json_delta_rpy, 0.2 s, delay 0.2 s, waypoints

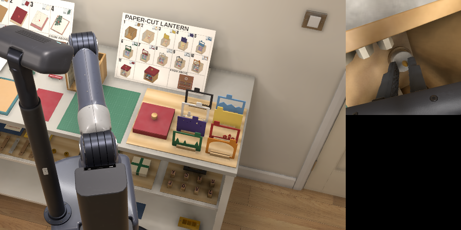R 724 9 51, 29 -11 -95, 87 -39 31, 17. Base. Camera -895 -8 1583, 64 -15 -75, -17 -98 5

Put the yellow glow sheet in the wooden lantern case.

{"arm": {"position": {"x": -20.0, "y": 7.8, "z": 66.6}, "rotation": {"roll": -0.7, "pitch": -0.1, "yaw": -0.6}}, "base": {"forward": 0.4, "left": 0.1, "turn_left": 0.0}}
